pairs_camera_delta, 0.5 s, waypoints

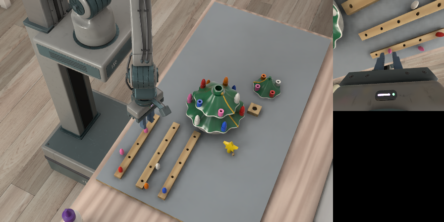R -62 34 1303, 0 58 81, -67 60 -44, 22. Base. Camera 1155, 0 -58 -81

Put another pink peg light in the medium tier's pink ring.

position x=-4 y=+6 z=+4 rotation rx=+0.1 ry=+0.1 rz=+0.2 | base forward=+0 left=+0 turn_left=+0.0
